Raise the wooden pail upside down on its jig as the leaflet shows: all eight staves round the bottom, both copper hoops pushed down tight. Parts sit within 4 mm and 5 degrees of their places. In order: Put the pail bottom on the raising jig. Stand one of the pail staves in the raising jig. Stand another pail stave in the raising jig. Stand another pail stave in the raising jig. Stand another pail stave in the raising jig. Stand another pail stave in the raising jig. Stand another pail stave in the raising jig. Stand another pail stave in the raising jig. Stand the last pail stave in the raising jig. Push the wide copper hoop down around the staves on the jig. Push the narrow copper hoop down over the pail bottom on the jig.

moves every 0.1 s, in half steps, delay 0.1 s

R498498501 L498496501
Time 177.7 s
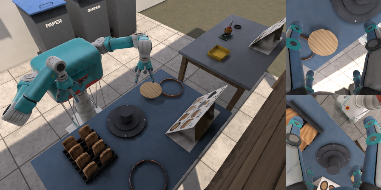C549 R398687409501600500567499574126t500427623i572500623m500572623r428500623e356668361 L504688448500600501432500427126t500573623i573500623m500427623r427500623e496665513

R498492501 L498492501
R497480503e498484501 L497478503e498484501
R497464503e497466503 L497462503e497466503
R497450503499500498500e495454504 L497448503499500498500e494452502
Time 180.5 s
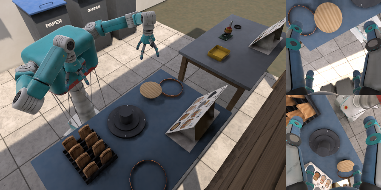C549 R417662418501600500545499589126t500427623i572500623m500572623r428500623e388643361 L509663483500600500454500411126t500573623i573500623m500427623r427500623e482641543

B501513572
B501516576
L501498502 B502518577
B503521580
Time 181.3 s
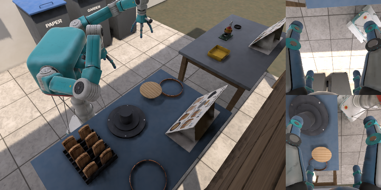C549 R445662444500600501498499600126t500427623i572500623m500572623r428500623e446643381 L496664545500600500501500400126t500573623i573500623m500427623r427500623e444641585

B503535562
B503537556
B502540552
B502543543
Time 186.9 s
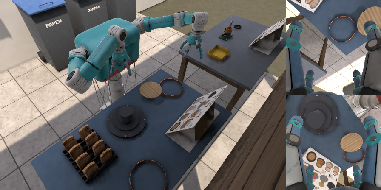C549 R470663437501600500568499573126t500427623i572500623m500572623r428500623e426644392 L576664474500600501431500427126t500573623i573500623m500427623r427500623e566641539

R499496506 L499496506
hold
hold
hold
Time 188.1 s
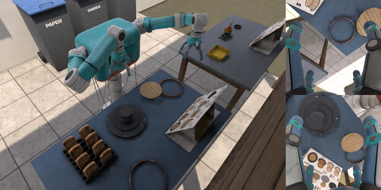C549 R468662437501600500570499571126t500427623i572500623m500572623r428500623e423643392 L576664471500600501429500429126t500573623i573500623m500427623r427500623e567641536

B501499476
B501498486
hold
hold
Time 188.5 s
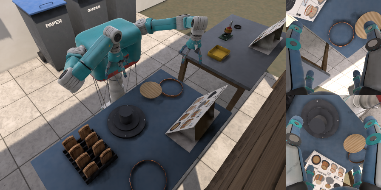C549 R465662436501600500573499568126t500427623i572500623m500572623r428500623e418643393 L574664465500600501426500433126t500573623i573500623m500427623r427500623e569641530

hold
hold
hold
hold
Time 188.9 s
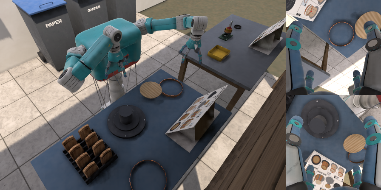C549 R465662436501600500573499568126t500427623i572500623m500572623r428500623e418643394 L574664465500600501426500433126t500573623i573500623m500427623r427500623e569641530

hold
B500500500 E498502
E481518
E452547
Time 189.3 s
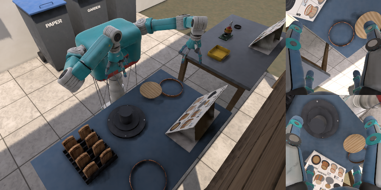C549 R465662436501600500573499568126t500427623i572500623m500572623r428500623e418643394 L574664465500600501426500433126t500573623i573500623m500427623r427500623e569641531

E420578
E401597
E401595
E423574
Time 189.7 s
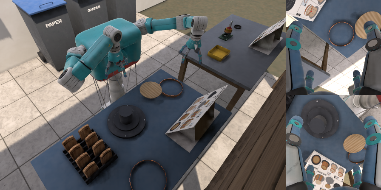C549 R465662436501600500573499568126t500427623i572500623m500572623r428500623e418643394 L574664465500600501426500433126t500573623i573500623m500427623r427500623e569641530

hold
hold
hold
hold
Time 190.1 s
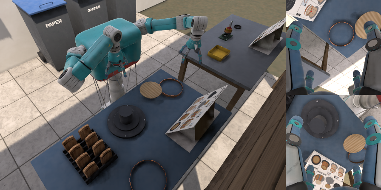C549 R465662436501600500573499568126t500427623i572500623m500572623r428500623e418643394 L574664465500600501426500433126t500573623i573500623m500427623r427500623e569641530

hold
hold
hold
Lt500502499i501500499m500499499r499500499
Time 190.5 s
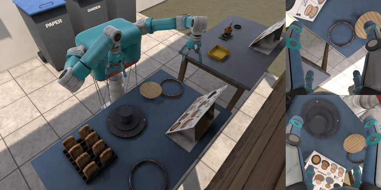C549 R465662436501600500573499568126t500427623i572500623m500572623r428500623e418643394 L574664465500600501426500433126t500573623i573500623m500427623r427500623e569641530

Lt500510495i510500495m500490495r490500495
Lt500521487i522500487m500478487r478500487
Lt500527480i528500479m500472479r472500479
Lt500522482i524500480m500476480r476500480
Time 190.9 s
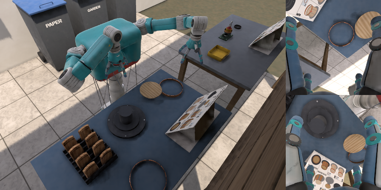C549 R465662436501600500573499568126t500427623i572500623m500572623r428500623e418643394 L574664465500600501426500433126t500591612i591500613m500409613r409500613e569641530

Lt500513488
hold
Lt500502497
Lt500502498
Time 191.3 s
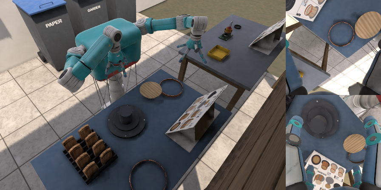C549 R465662436501600500573499568126t500427623i572500623m500572623r428500623e418643394 L574664465500600501426500433126t500604600i604500600m500396600r396500600e569641530

Rt500498499i502500499m500502499r498500499
Rt500490495i510500495m500510495r490500495
Rt500479487i522500487m500522487r478500487
Rt500473479i528500479m500528479r472500479
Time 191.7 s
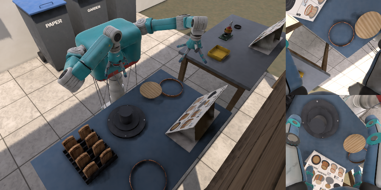C549 R465662436501600500573499568126t500418619i581500619m500581619r419500619e418643394 L574664465500600501426500433126t500604600i604500600m500396600r396500600e569641530

Rt500477480i524500479m500524479r476500479
Rt500487488
hold
Rt500496496
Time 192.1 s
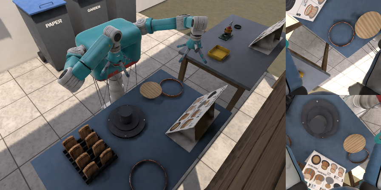C549 R465662436501600500573499568126t500397602i601500604m500601604r399500604e418643394 L574664465500600501426500433126t500604600i604500600m500396600r396500600e569641530

Rt500498497
R501502504500498500500 L497502503500496500500
R506514508500494500500e498494501 L494514509500486500500e506498516
R517534515500486500500e497488503 L490532516500470500500e510494534
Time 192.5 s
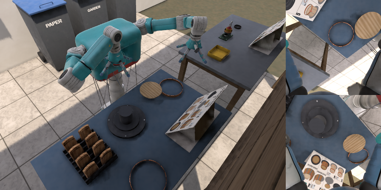C549 R465664437500600500572499569126t500397601i602500603m500602603r398500603e418643394 L573665466499600501429500429126t500604600i604500600m500396600r396500600e569641532

R527556522500476500500e503488505 L484556523498450499500e514492549
R538578529498468499500e514490508 L476580529498432499500e518498556
R547596533498462499500e535508507 L472598536500418500500e521516555
R551604536500458500500e556540506 L471608540500410500500e522530551
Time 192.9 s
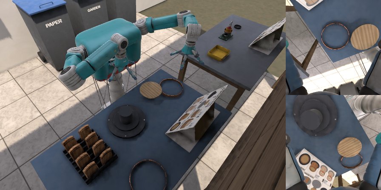C549 R474680442500600500555500584126t500397601i602500603m500602603r398500603e422642395 L569682472500600501469501405126t500604600i604500600m500396600r396500600e573641543

R552610538500456500500e568560509 L470614542500406500500
R552610538501456498500 L469612541499404502500
R552608538501458498500 L467612541498404499500e516546535
R543608534500464500500 L469612541498404499500
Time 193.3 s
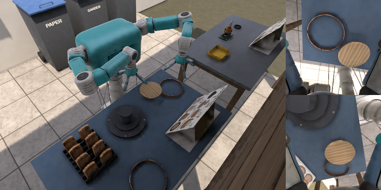C549 R485705450500600500525500597126t500397601i602500603m500602603r398500603e436656398 L562707481500600500539500408126t500604600i604500600m500396600r396500600e577650552

R529606524498476499500 L469612541500406500500
R515604514499486498500 L469610541500408500500
R505602505501494498500 L467606541498410499500
R499598502 L466598543498418499500
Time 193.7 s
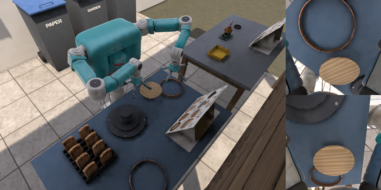C549 R490728454500600500512500599126t500397601i602500603m500602603r398500603e442671401 L555732490500600500589500454126t500604600i604500600m500396600r396500600e579660556

R498590501 L468580543499436502500
R496574501 L471558538499458502500
R496552501 L475534531500478500500e501512511
R498528499 L484514521500492500500
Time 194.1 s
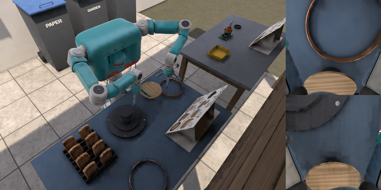C549 R490745454500600500513500599126t500397601i602500603m500602603r398500603e441681402 L549746498500600500599500486126t500604600i604500600m500396600r396500600e579667559

R500510500 L494502509
hold
hold
hold
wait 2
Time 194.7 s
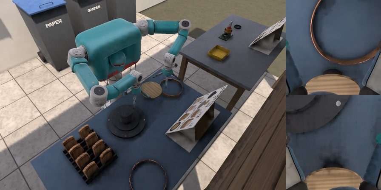C549 R490746454500600500513500599126t500397601i602500603m500602603r398500603e441682402 L548746499499600500599501487126t500604600i604500600m500396600r396500600e579667560

R498494501 L498496501
hold
L499496502
L499496502
hold
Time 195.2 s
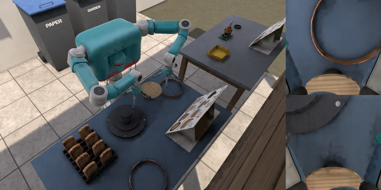C549 R490746454500600500513500599126t500397601i602500603m500602603r398500603e441682402 L548746499499600500599501487126t500604600i604500600m500396600r396500600e579666560

R499498502 L498498499
R501506502 L488510497
R501516504 L479524493
R501530504 L481534493
R503538505 L485540494
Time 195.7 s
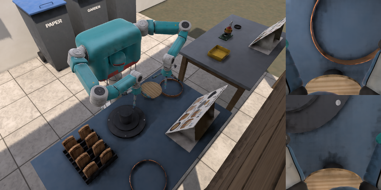C549 R490749454500600500513500599126t500397601i602500602m500602602r398500602e442684403 L545750498499600500599501487126t500604600i604500600m500396600r396500600e579670556

R513534514 L480536489
R523524523 L472524480
R518512517498500499500 L479512484
Rr496500496 L488502491498500499500
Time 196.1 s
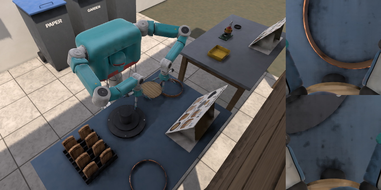C549 R493756456500600500513500599126t500397601i602500602m500602603r398500602e444688406 L542757495500600501599500487126t500604600i604500600m500396600r396500600e578675552

Rm500505494r496500495 L489500493m500498497r498500497
Rm500506493r495500494
R508492510m500506492r495500494 L489498493
R506482510m500506492 L493488496r498500497
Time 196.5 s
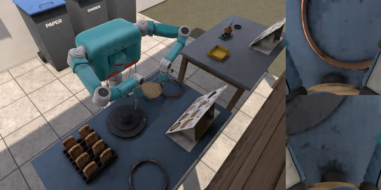C549 R493756456501600500514500599126t500397601i602500602m500602602r396500601e444688405 L542757495499600499599501488126t500604600i604500600m500395599r396500600e578675553

R504468507m500506492r496500494 L495472497
R503450505m500506492e509464498 L495450497m500498497r497500496
R503432505m500506492r496500494 L493432494r496500495
R499418502 L488418491
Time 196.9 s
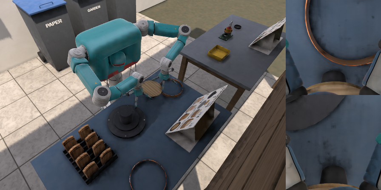C549 R493749456501600500513500599126t500397601i602500602m500604600r395500599e444682404 L542750495499600500599500487126t500604600i604500600m500396600r396500601e579670554

R495412495r496500494 L483412485m500497496
R482422473m500506492 L469422461r496500495
R466442450 L452442438500500500500r496500494e489474423
R452466430m500506491 L439466418m500497495
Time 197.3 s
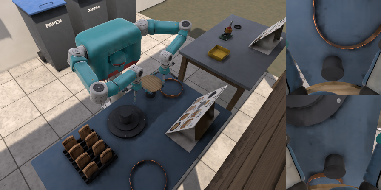C549 R489734451501600500513500599126t500397601i602500602m500604600r395500599e437673398 L539735491500600500599500488126t500604600i604500600m500396600r396500601e578663547

R446484422 L434482411
R444492421501500502500 L433490410r496500494
R444494421m500506491r496500494 L431492410m500496495
R445494419 L431494408
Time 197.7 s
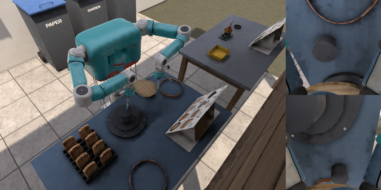C549 R477731433501600500513500599126t500397601i602500602m500605599r395500599e417670390 L527733473500600501599500488126t500605600i604500600m500396600r395500599e571665525

R445494419 L431494408
R443496419 L431492408m500495493
R442496421 L433492410r496500494
R442494421 L433492410
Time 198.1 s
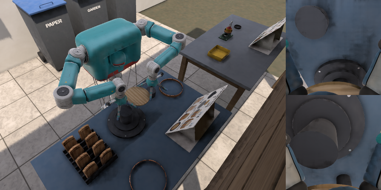C549 R464732415501600500513500599126t500397601i602500602m500605599r395500599e396667388 L514733454500600501599500487126t500605599i604500600m500396600r395500599e558667507

R446494422r495500494 L434492412m500495493
R452498430499498502500 L440496420
R459502444r495500493 L449500433r496500493
R476510467 L466506458
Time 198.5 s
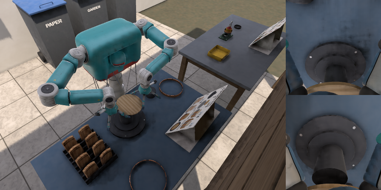C549 R453732398501600500513500599126t500397601i602500602m500605599r396500600e381664390 L502733437500600501599500487126t500605599i604500600m500395599r395500599e543669494

R490516489 L479512478
R499510502m500506490r495500492 L490510491
Lm500495492
Rr495500492
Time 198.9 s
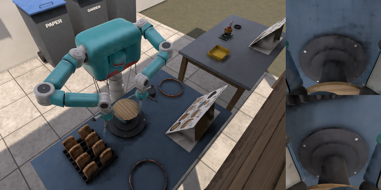C549 R450735394500600500513500599126t500397601i602500602m500605599r395500599e380665390 L500736433500600501599500487126t500605599i604500600m500395599r395500599e540671492

Rr495500492 Lr495500493
R504496507
R504504509 L492502498m500495492
R503512511e507504498 L492510500r495500492
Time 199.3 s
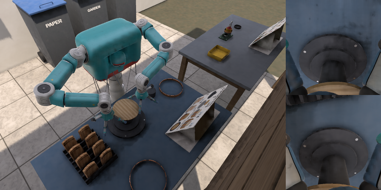C549 R450735394500600500513500599126t500397601i603500602m500605599r395500599e380666390 L500736433500600500599500487126t500605599i604500600m500395599r395500600e540671492

R503516511m500507490r495500492e507506498 L492514500
R502512509e509506498 L494512500
R496498501r495500492e498494499 L503496505m500495492r495500492
R485478494m500507489r495500492e487488503 L513480514m500495492r495500492
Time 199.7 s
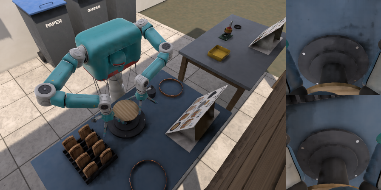C549 R450739394501600500513500599126t500397601i603500602m500605600r395500599e380666390 L499739434499600500599500487126t500605599i604500600m500395599r395500599e541672493

R486454492r495500492e484476506 L513456512
R491440496m500503496r497500496 L506440508m500497496r498500497
R496444499m500501499r499500499 L501446504m500499499r499500499
R498460499 L499460502
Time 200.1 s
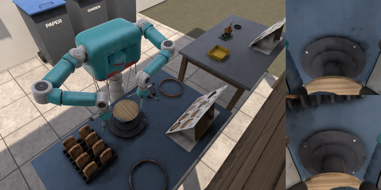C549 R448729393500600500512500599126t500397601i603500602m500605600r395500600e377661391 L501730435500600500599500487126t500605599i604500600m500395600r395500599e543666494

R500478500 L499476502r499500499
Lm500498498
hold
Rm500501498r499500498
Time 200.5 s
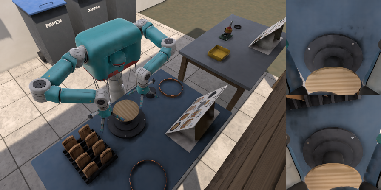C549 R448726393500600500512500599126t500397601i603500602m500604600r396500600e377660391 L502727436500600500599500488126t500605599i604500600m500397601r396500601e544665494

hold
Rt500502502i499500501m500498503r502500503
Rt500511511i490500510m500489511r511500511
Rt500521517i478500517m500478517r522500517
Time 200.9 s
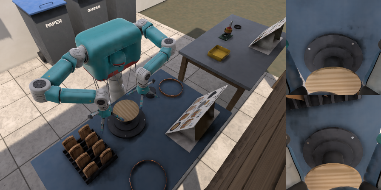C549 R448726393500600500512500599126t500398603i602500603m500602603r398500603e377660391 L502727436500600500599500488126t500605599i604500600m500396600r396500600e544665494

Rt500526518i474500518m500473519r527500519
Rt500521512i479500512m500478513r522500513
Rt500512506i488500505
hold
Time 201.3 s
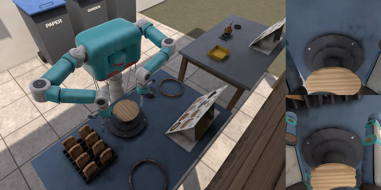C549 R448726393500600500512500599126t500424622i575500623m500576621r424500621e377660391 L502727436500600500599500488126t500605599i604500600m500396600r396500600e544665494

Rm500498501r502500501
R498494501t500504501i498500500m500495501r505500501 L499498502
R498482501t500512500i489500500m500487501r513500501 L507500512
R500468500500502500500i488500500 L519502530500502500500
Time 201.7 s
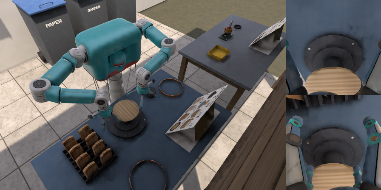C549 R448725393500600500512500599126t500429624i571500623m500571623r429500623e376659391 L502727436500600500599500487126t500605599i604500600m500396600r396500600e545665495

R503446490500512500500t500510499i489500499m500489499r511500499 L534504552
R503432472500526500500t500507499i490500499m500490499r510500499 L549508573500504500500
R504452439501556502500t500506500i489500500m500490500r510500500 L559510590500504500500
R505480408503586505500t500505500i488500500m500488500r512500500 L565512600500504500500
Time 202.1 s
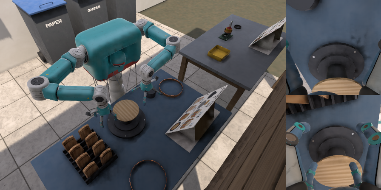C549 R448714388500600500527500596100t500442623i556500623m500556623r444500623e377655392 L510729448500600500599500485126t500605599i604500600m500396600r396500600e558665507

R507496394502600507500t500505500i487500500m500488500r512500500 L568514603500506500500
R507498392498602508500t500507500i488500500m500488500r512500500e546502489 L570514603500506500500
R507498392497602510500t500508500i488500500m500488500r512500500 L570512605502506501500e553490605
R507500392496598509500t500509500i488500500m500488500r512500500 L568508605
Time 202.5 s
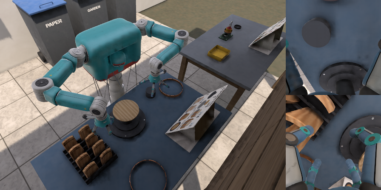C549 R450713365496600504585501553080t500449623i542500623m500543623r457500623e387656389 L525732470500600499598500481126t500605599i604500600m500396600r396500600e573664529

R505512402496578507500t500509500i495500500m500495500r505500500 L562506597502504499500
R503526418497554505500t500510500i495500500m500495500r505500500 L552506584502504499500
R503526443497528503500t500512500i497500500m500496500r504500500 L538500560500504500500
R501520465t500503500i493500499m500493499r507500499 L525496540
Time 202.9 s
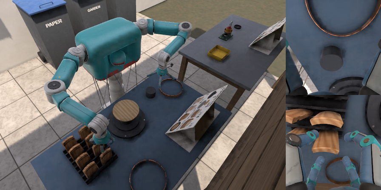C549 R451717345494600507600506503061t500461623i534500623m500535623r465500623e400661388 L538734490500600500598500479126t500605599i604500600m500396600r396500600e578662550

R498510485t500513496i477500492m500477492r523500492 L511496521
R499504496498500499500t500502500i498500500m500498500r502500500
Rt500513497i487500496m500487496r513500496
Rt500498502i511500504m500511504r489500504 L500498500
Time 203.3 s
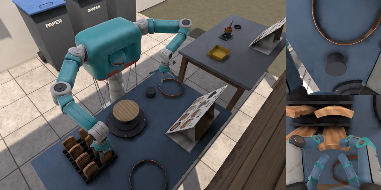C549 R452720342494600506600506501039t500470622i522500620m500522621r478500621e402662388 L541734493500600500598500478126t500605599i604500600m500396600r396500600e579662553

Ri509500502m500509502r491500502
R498496501
hold
hold
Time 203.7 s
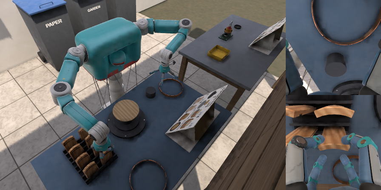C549 R452719342494600506600506501048t500469623i530500623m500530623r470500623e402662388 L541734493500600500598500478126t500605599i604500600m500396600r396500600e579662553

hold
R504510499t500503500i498500500m500498500r502500500
R509524498501502498500t500511500i490500500m500489500r511500500
R508530500t500512500i489500500m500488500r512500500
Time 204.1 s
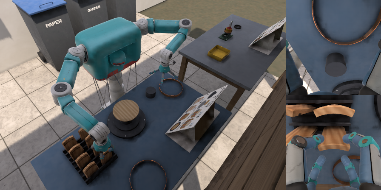C549 R453722342494600506600506501044t500472623i529500623m500529623r471500623e403664388 L541734493500600500598500478126t500605599i604500600m500396600r396500600e579662553

R502526501t500508500i489500500m500489500r511500500
R499516502t500509496i487500495m500487495r513500495
Rt500503500i498500500m500497500r503500500
Rt500507497i491500496m500490496r510500496
